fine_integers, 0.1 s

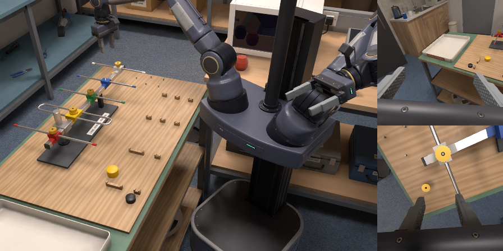R 192 -736 194, 0 1 -100, 99 11 0, 48. L 294 255 422, 84 -44 -31, -52 -81 -27, 110. Base. Camera 1077 577 972, -58 -53 -62, -68 73 1
19200,-73560,19381,-20920,-23329,-66,4812,29392,25463,42182,22748,-9152,17731,11000,0,0,0

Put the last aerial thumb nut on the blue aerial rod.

16864,-75386,15791,-18911,-24975,-67,4812,29401,25462,42180,22753,-9145,17731,11000,5,-2,2
